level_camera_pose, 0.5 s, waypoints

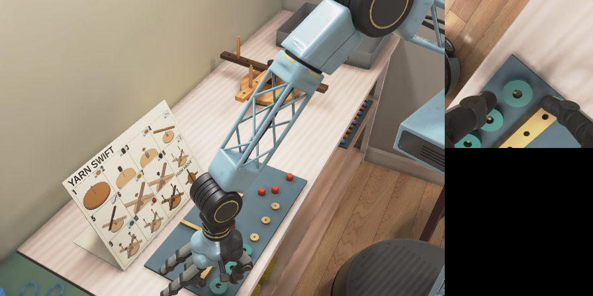R -18 953 630, 0 100 0, -99 0 -13, 54, tips 0 -40 175, 30 122 159, 0 38 178, -30 125 157. Base. Camera 1006, 0 65 76, 100 1 0
R496738407500600500401500487054t500500500i500500500m500500500r500500500 B500500500

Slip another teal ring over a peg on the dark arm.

R496744407500600500401500488040t500509500i500503497m500491500
